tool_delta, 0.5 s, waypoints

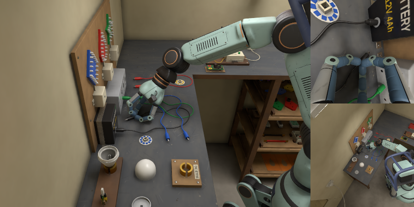R -77 593 704, -60 76 -27, -70 -33 63, 2, tips 0 -12 133, 5 3 130, -8 6 132. Base. Camera 1452, 0 60 80, 100 0 0

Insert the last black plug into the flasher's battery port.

R507504489500500500498t500508496i493497496m510494493 B500500500
